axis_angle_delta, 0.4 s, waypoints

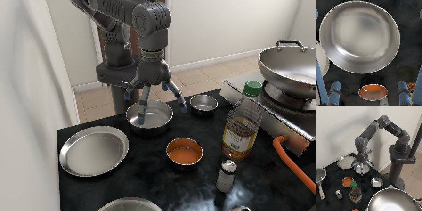R 451 391 943, 1 1 -100, 0 100 1, 150, tips 0 -96 141, 96 0 141, 0 96 141, -96 0 141. Camera 950 610 1323, -75 -31 -58, -37 93 -1

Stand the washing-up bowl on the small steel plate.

position: 0.8 -1.7 -3.7; rotation: -0.79 0.60 -0.11 0.5; thumb: 0.0 1.1 0.6; index: -0.9 0.0 0.5; middle: 0.0 -0.9 0.5; ring: 0.9 0.0 0.5
